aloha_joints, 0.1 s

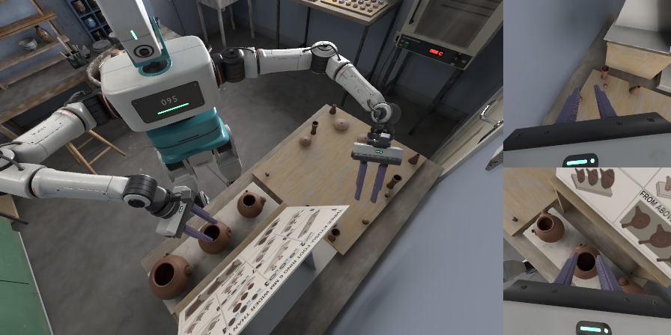R joints 112 30 -113 103 -80 51 13, 497 -25 160, 23 35 -91, 84 -54 0, 45. L joints 83 75 -87 73 -60 54 -49, 590 467 152, 56 -39 -73, -58 -81 -1, 36. Torso joints 368. Base. Camera 766 70 836, -53 13 -84, 37 93 -9
[1.451, 1.315, -1.514, 1.280, -1.053, 0.936, -0.854, 0.28, 1.951, 0.517, -1.971, 1.806, -1.388, 0.883, 0.234, 0.35, 0.368, 0.000, 0.000, 0.000]

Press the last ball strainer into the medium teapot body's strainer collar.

[1.367, 1.291, -1.547, 1.267, -1.086, 0.742, -0.732, 0.28, 1.950, 0.516, -1.970, 1.806, -1.387, 0.883, 0.233, 0.35, 0.368, 0.000, 0.000, 0.000]
